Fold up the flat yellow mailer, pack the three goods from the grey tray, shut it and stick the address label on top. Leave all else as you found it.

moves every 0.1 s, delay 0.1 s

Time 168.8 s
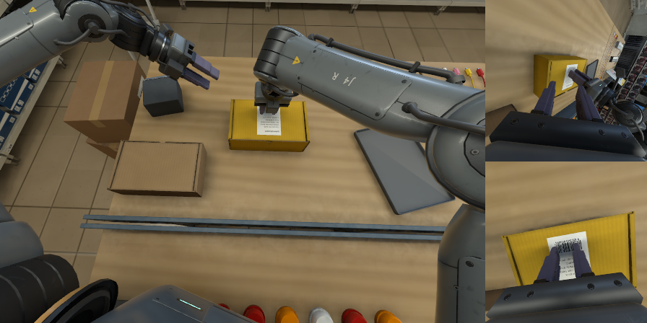C568 R519628347501597524600500497028e555535267 L479602353576564497564424497040e377556295

R501509500e502508503
hold
R501501501
R503496503
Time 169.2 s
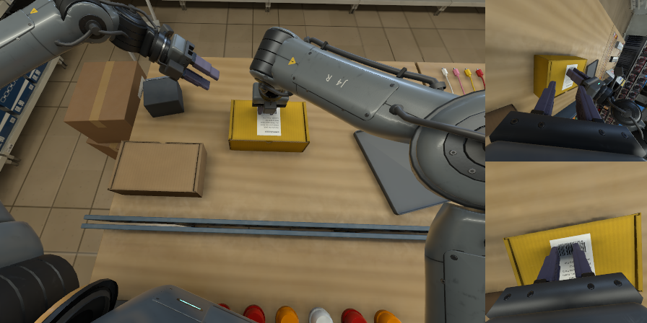C568 R519630347501597524600500496028e554538268 L479603353576564498564424497040e377556295

R511494511
R517496517
R512504513e501514504
R504511504
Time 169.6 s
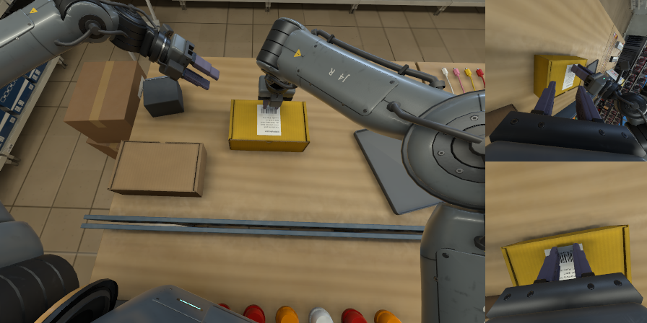C568 R524628352501597524600500496028e553539269 L479603353576564498564424497040e377556295

R500510500
R500508499
hold
hold
R500485499
